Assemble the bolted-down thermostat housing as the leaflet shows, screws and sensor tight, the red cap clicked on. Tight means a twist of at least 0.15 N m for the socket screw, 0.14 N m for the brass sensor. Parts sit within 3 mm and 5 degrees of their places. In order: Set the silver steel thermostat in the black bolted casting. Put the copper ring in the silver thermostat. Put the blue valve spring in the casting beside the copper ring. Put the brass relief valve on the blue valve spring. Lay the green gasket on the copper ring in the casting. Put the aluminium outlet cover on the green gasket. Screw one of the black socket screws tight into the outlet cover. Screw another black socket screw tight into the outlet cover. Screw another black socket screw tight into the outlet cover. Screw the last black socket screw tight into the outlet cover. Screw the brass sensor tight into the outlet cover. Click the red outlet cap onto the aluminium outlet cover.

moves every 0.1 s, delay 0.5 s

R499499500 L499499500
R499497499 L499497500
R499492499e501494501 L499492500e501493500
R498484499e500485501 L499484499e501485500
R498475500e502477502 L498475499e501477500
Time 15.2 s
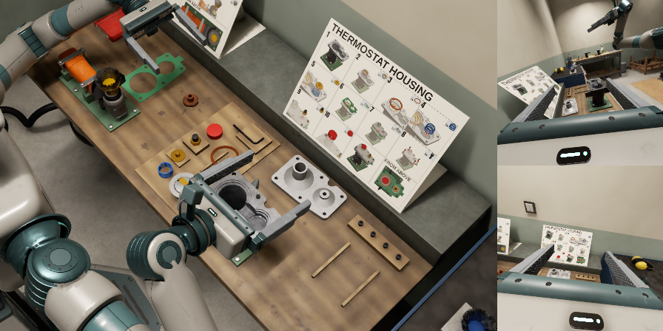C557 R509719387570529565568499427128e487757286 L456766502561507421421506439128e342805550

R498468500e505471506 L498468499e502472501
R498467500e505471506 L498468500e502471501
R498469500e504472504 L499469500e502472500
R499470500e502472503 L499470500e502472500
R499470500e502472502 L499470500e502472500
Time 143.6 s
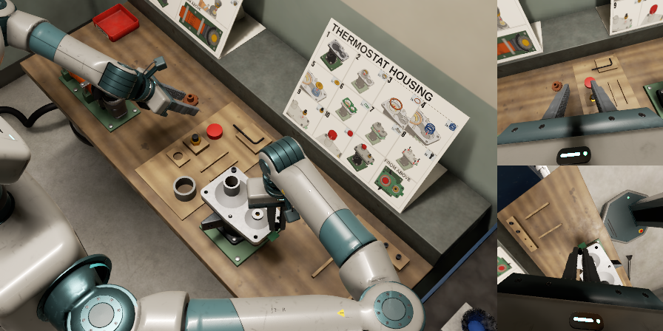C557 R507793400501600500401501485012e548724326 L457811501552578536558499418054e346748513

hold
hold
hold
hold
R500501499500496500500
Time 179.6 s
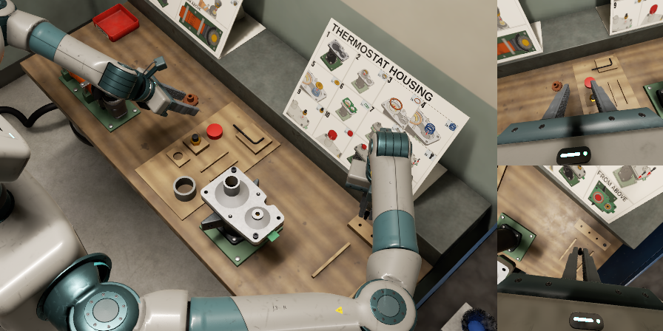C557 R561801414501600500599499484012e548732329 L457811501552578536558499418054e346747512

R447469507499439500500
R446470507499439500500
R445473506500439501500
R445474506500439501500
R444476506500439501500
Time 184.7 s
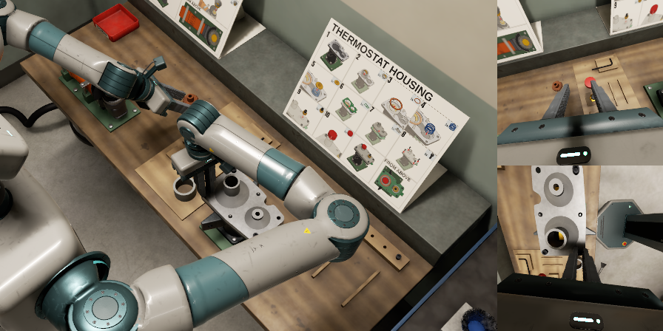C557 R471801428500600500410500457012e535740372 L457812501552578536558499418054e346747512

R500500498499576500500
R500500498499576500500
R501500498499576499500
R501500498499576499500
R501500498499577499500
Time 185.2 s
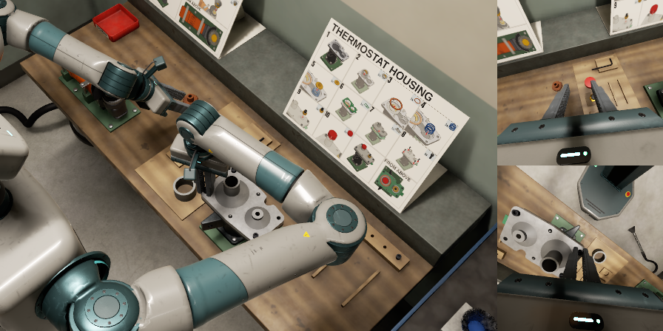C557 R471801428500600500415500553012e534744372 L457812501552578536558499418054e346747512

R501500498500579499500
R500500498500579499500
R500500498500580500500
R500500498499580500500
R500500498499580500500
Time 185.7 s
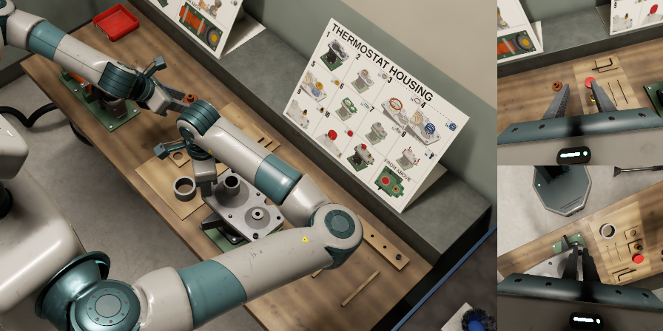C557 R471802428500600500493500600012e533748372 L457812501552578536558499418054e346747512

R500500497499579500500
R500500497499579500500
R500500497499579499500
R500500497499580499500
R500500497499580500500
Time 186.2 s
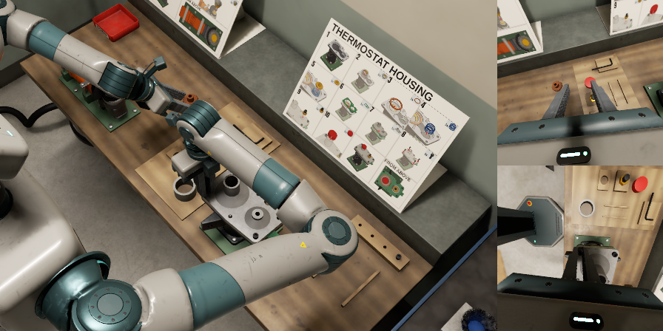C557 R471802428500600500585500553012e532754371 L457812501552578536558499418054e346747512

R500500497499580500500
R500500497499580500500
R500500497499566500500
R500500498499543500500
R499500498499508500510e507484503
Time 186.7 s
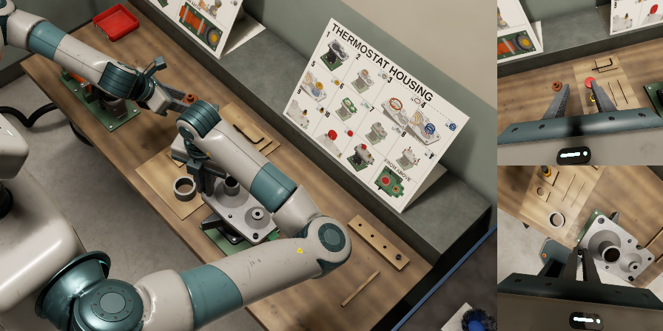C557 R471802428500600500586500449012e529760371 L457812501552578536558499418054e346747512

R499499498500471500506e522448502
R500499498500444500500e530415503
R501498499501431500500e526416501
R501498498500426501500
R500498498500424501500e508467499
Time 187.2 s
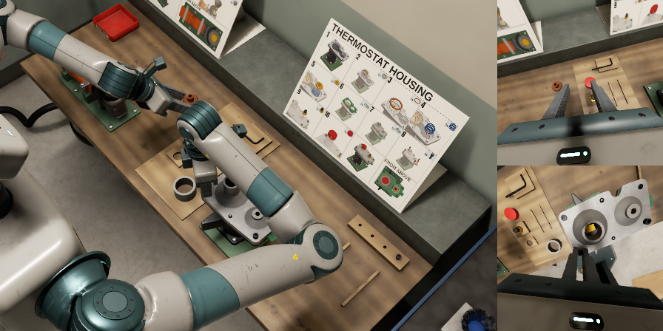C557 R471802428499600501515501401012e526766371 L457812501552578536558499418054e346747512

R500498498500424501500
R500499499501424501500
R500499499501424501500
R500499499501424501500e502490499
R500499498501424500500
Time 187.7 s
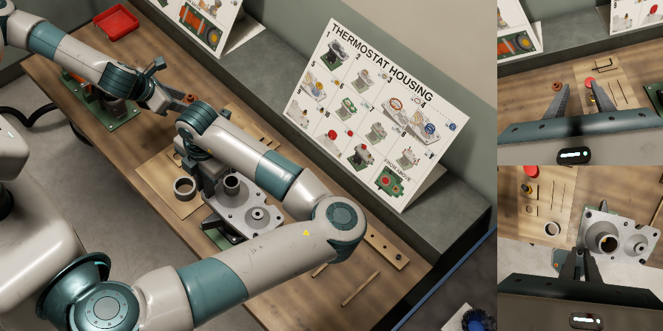C557 R471802428500600500585500447018e535740372 L457812501552578536558499418054e346747512

R500499498501424500500
R500499498500424500500
R500499499500425500500
R500499499500425501500
R500499499500424501500
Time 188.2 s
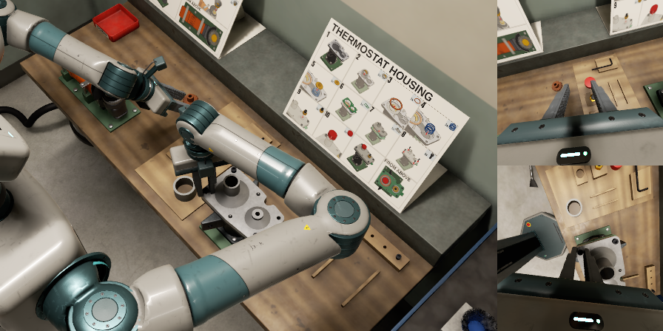C557 R471802428500600500589500546018e535736372 L457812501552578536558499418054e346747512

R500499499501424501500e501493499
R500499498501424500500
R500500498501424500500
R500500498501424500500
R500499499500424500500
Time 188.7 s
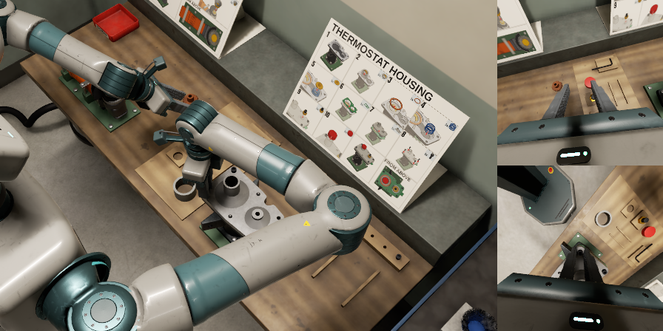C557 R471802428500600500516500599018e535734373 L457812501552578536558499418054e346747512

R500499499500424500500e500491502
R500499499500424500500
R500499498501424500500
R500499498501425500500
R500499498501435500500
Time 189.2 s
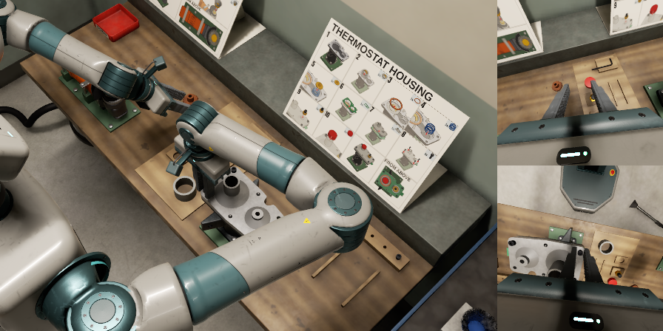C557 R471802428500600500416500555018e536731373 L457812501552578536558499418054e346747512

R500499498500457500500
R500499499500488500482
R500499499500524500500
R499499499500551500500e500502500
R499499499500567500500
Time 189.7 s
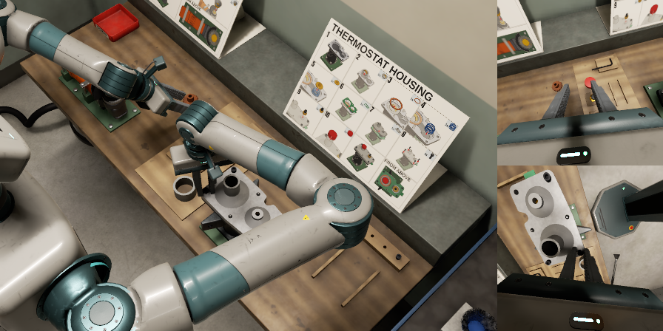C557 R471802428500600500409500458018e536728373 L457812501552578536558499418054e346748513

R500499499500573500500
R500499499500575500500
R500499499499576500500
R500499499499576500500
R500499499499576500500
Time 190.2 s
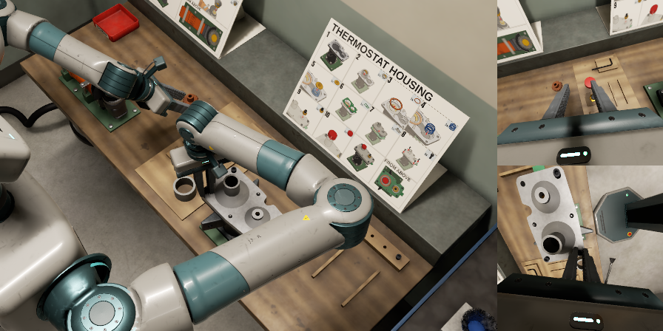C557 R471802428500600500402500482012e536728373 L457811501552578536558499418054e346748513

R500499499500576500500
R500499499500576499500e500506499
R501499498500576499500
R501499498500576499500
R501499498500576500500
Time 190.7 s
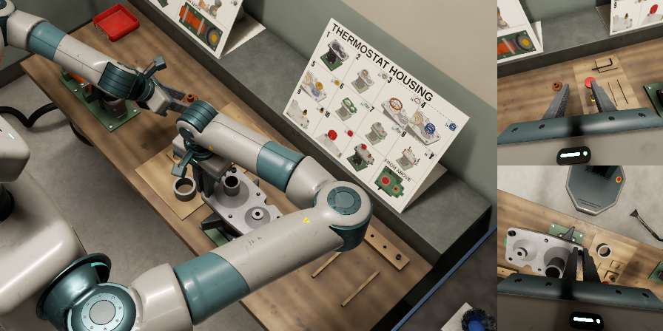C557 R471802428500600500434500575012e535731373 L457812501552578536558499418054e346748513

R501499498499576500500e500506499
R501499498499576500500
R500499498499576500500
R500499498499576499500
R500499497499576499500
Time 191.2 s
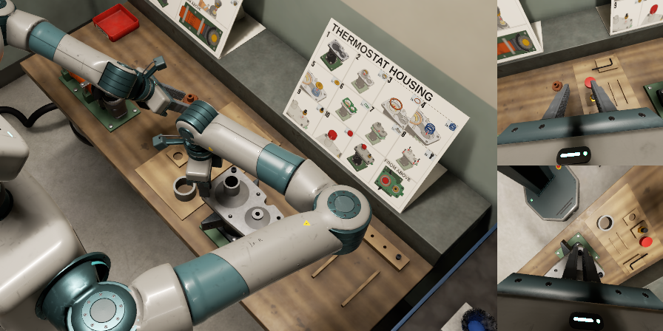C557 R471802428500600500532500595012e535734372 L457812501552578536558499418054e346747512

R500499497499575499500
R500499497499575500500
R500499497499575500500
R500499497499576500500
R500499497499576500500e499507499
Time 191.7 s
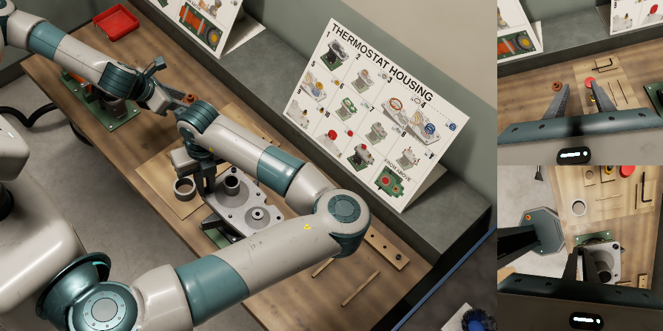C557 R471802429500600500595500531012e535736372 L457812501552578536558499418054e346748513

R500499497499576500500
R499499497499569500500
R499499497499548500500
R499499498499526500500
hold
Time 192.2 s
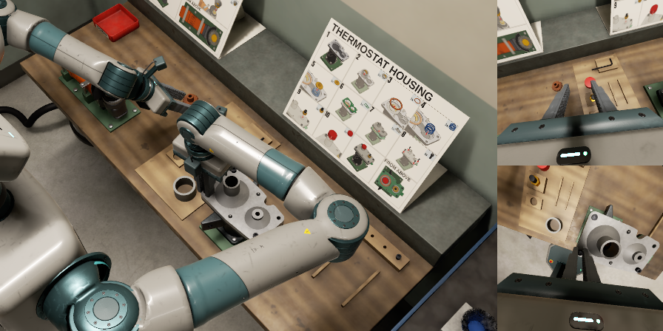C557 R471802428499600500568501426012e535741372 L457812501552578536558499418054e346748513

hold
R499499498500501500500
hold
hold
R499499498500477500510
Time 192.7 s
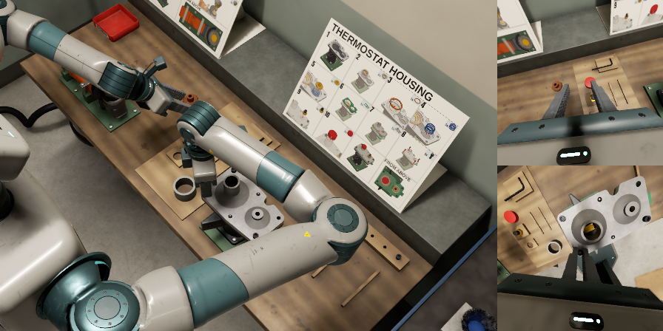C557 R471802428500600500512500401012e534743372 L457812501552578536558499418054e346747513

R499499498500453500506
R500499498500434500500
R500499498501427500500
R500499499501425500500
R500499499501425501500e502488500
R500499499500425500500
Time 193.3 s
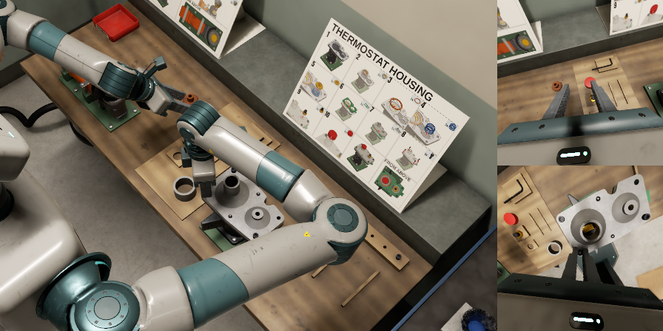C557 R471802428500600500514500401022e534743372 L457812501552578536558499418054e346747512

R500499498500424500500
R500499498501424500500
R500499498501424501500
R500499498501424501500
R500499499500424501500
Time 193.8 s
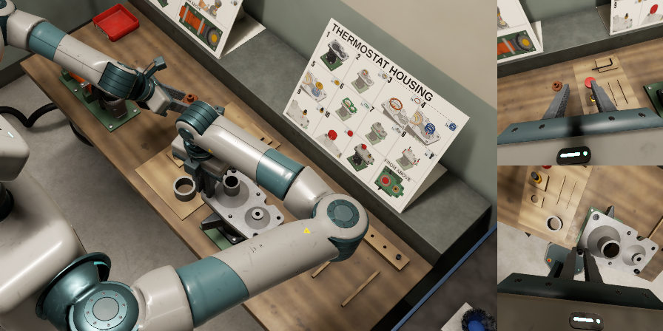C557 R471802428500600500589500455018e535740372 L457812501552578536558499418054e346747512

R500499499500424500500e501490501
R500499499500424500500
R500499499501424500500
R500499498501425501500
R500499498501425501500
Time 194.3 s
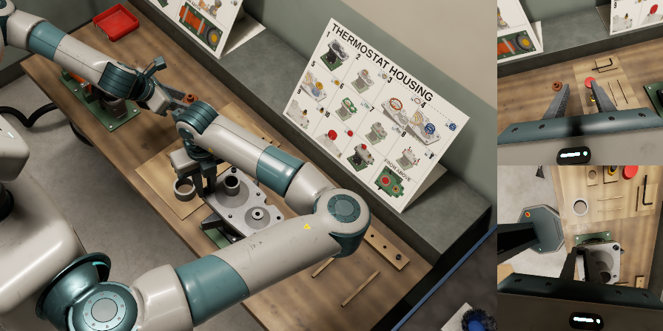C557 R471802428500600500584500554018e535736372 L457812501552578536558499418054e346748513

R500499498500424500500
R500499498500424500500
R500499499500424500500e500490502
R500499499501424500500
R500499499501424500500
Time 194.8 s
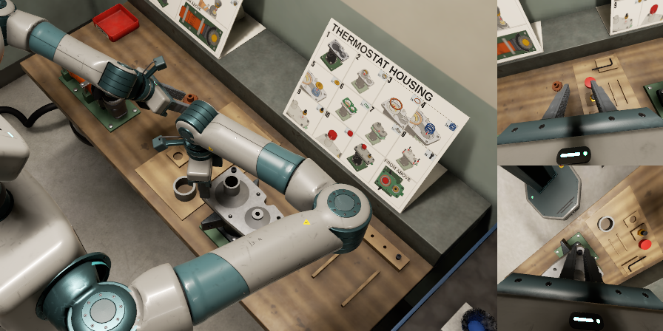C557 R471802428500600500497500600018e535732373 L457812501552578536558499418054e346747513

R500499498501424500500
R500499498501424500500
R500499498500426500500
R500500499500443500500
R500500499500467500482
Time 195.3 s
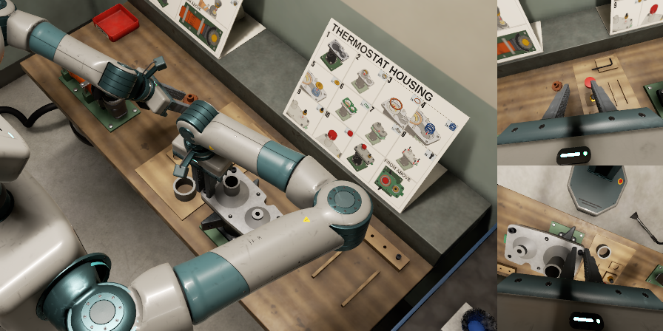C557 R471802428500600500408500538018e536729373 L457812501552578536558499418054e346748513

R500500499500504500500e500499500
R500499498500536500500e500501499
R500499498500559500500
R500499498500570500500
R500499499500575500500
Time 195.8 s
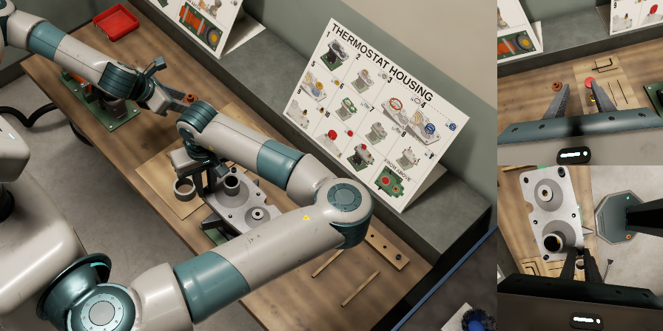C557 R471802428500600500412500452018e536728373 L457812501552578536558499418054e346748513

R500499499499576500500e500505500
R500499499499576500500
R500499499499576500500
R500499498500576499500
R500499498500576499500
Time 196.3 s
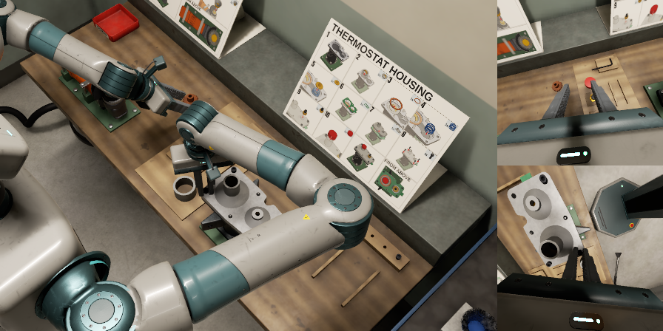C557 R471802428500600500401500490012e536729373 L457812501552578536558499418054e346747512

R500499498500576499500
R500499498500576500500
R500499498500576500500e500506499
R500499498499575500500
R500499498499575500500
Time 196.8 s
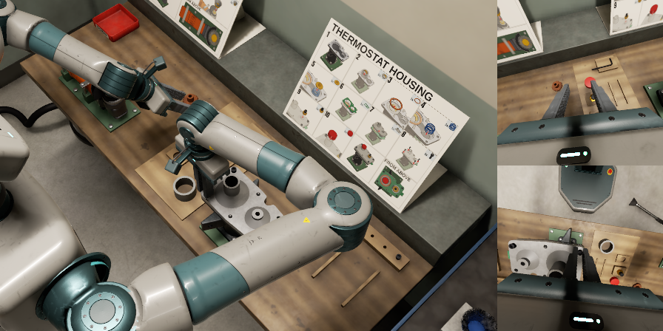C557 R471802428499600500441500581012e536731373 L457812501552578536558499418054e346747513

R500499498499576500500
R500499498499576500500
R500499498500576500500
R500499498500576500500
R500499498499576500500
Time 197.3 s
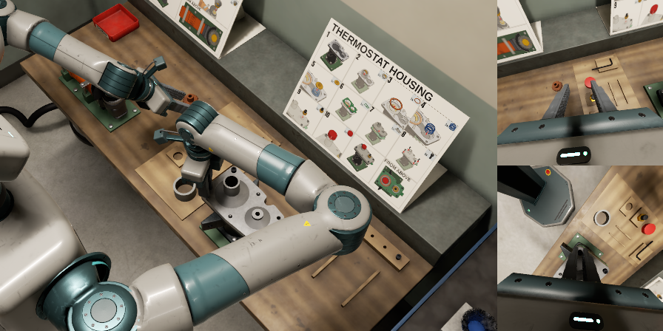C557 R471802428500600500549500587012e535734373 L457812501552578536558499418054e346748513

R500499497499576500500e499507499
R500499497499576500500
R500499497499576499500
R500499497499576499500
R500499498499575500500
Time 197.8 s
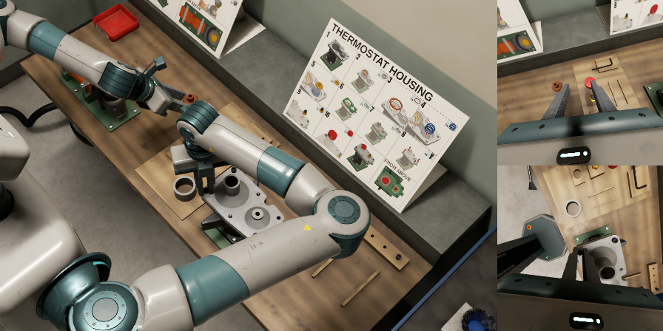C557 R471802428500600500599500513012e535738372 L457812501552578536558499418054e346748513

R500499498499561500500
R500499498499539500510
R499499498500504500506
R499499498500470500500e501493501
R500499499500444500500
